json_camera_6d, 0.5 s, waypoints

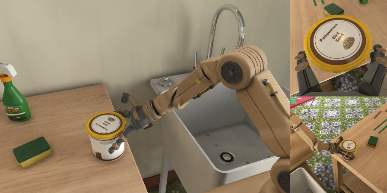R -96 106 742, -83 47 31, 0 -56 83, 106, tips 0 -78 113, 10 78 114, -10 77 114. Camera 1460, 0 -83 -56
{"arm": {"position": [-0.096, 0.106, 0.742], "rotation": [-0.565, -0.684, -0.462, -0.001, -0.559, 0.829], "gripper": 0.106, "thumb": [0.000, -0.078, 0.113], "index": [0.010, 0.078, 0.114], "middle": [-0.010, 0.077, 0.114]}}

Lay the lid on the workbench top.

{"arm": {"position": [-0.098, 0.078, 0.722], "rotation": [-0.798, -0.493, -0.348, -0.008, -0.569, 0.823], "gripper": 0.106, "thumb": [0.000, -0.077, 0.114], "index": [0.010, 0.076, 0.115], "middle": [-0.010, 0.077, 0.114]}}
